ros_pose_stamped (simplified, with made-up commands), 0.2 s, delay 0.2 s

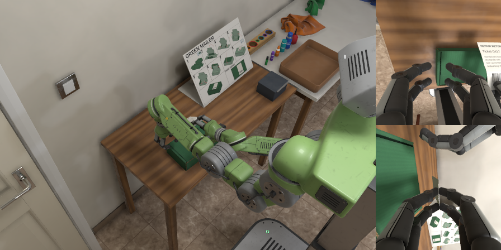R 588 -2 946, 91 -7 -42, 42 -4 91, 0, tips 18 -5 147, 18 7 147, -18 8 146, -18 -4 146. L 622 133 927, -1 -14 -99, -8 -99 14, 27, tips 18 22 147, 18 -22 147, -18 -21 147, -18 22 147. Base. Camera -48 728 2182, 42 -45 -79, -72 -69 0
right_pose: {position: {x: 0.5877, y: -0.0017, z: 0.9461}, orientation: {x: 0.619, y: 0.572, z: 0.367, w: 0.394}}
right_gripper: {position: 0.0000}
right_thumb: {thumb_x: 0.0184, thumb_y: -0.0048, thumb_z: 0.1466}
right_index: {index_x: 0.0184, index_y: 0.0070, index_z: 0.1465}
right_middle: {middle_x: -0.0184, middle_y: 0.0081, middle_z: 0.1460}
right_ring: {ring_x: -0.0184, ring_y: -0.0044, ring_z: 0.1463}
left_pose: {position: {x: 0.6217, y: 0.1330, z: 0.9265}, orientation: {x: 0.997, y: -0.039, z: -0.003, w: 0.068}}
left_gripper: {position: 0.0274}
left_thumb: {thumb_x: 0.0184, thumb_y: 0.0217, thumb_z: 0.1467}
left_index: {index_x: 0.0184, index_y: -0.0217, index_z: 0.1465}
left_middle: {middle_x: -0.0184, middle_y: -0.0214, middle_z: 0.1466}
left_ring: {ring_x: -0.0184, ring_y: 0.0218, ring_z: 0.1466}
base: {forward: 0.0000, left: 0.0000, turn_left: 0.000}

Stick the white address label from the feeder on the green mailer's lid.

right_pose: {position: {x: 0.5540, y: 0.0025, z: 0.9114}, orientation: {x: 0.619, y: 0.572, z: 0.367, w: 0.394}}
right_thumb: {thumb_x: 0.0184, thumb_y: 0.0023, thumb_z: 0.1435}
right_index: {index_x: 0.0184, index_y: -0.0044, index_z: 0.1416}
right_middle: {middle_x: -0.0184, middle_y: 0.0020, middle_z: 0.1438}
right_ring: {ring_x: -0.0184, ring_y: 0.0035, ring_z: 0.1424}
left_pose: {position: {x: 0.6217, y: 0.0562, z: 0.9127}, orientation: {x: 0.999, y: -0.039, z: -0.001, w: 0.027}}
left_gripper: {position: 0.0277}
left_thumb: {thumb_x: 0.0184, thumb_y: 0.0219, thumb_z: 0.1468}
left_index: {index_x: 0.0184, index_y: -0.0221, index_z: 0.1470}
left_middle: {middle_x: -0.0184, middle_y: -0.0225, middle_z: 0.1471}
left_ring: {ring_x: -0.0184, ring_y: 0.0225, ring_z: 0.1472}
base: {forward: 0.0002, left: -0.0002, turn_left: 0.000}
